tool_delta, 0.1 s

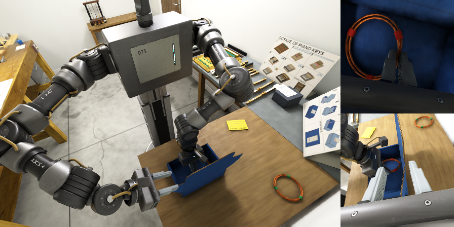R -53 547 201, 78 50 38, 43 2 -90, 41. L 40 762 334, 12 96 -26, -90 0 -43, 7. Base. Camera 1632, -7 73 68, 99 10 0

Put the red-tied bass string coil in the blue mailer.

R500500500 L494505518500500500493 B500500500
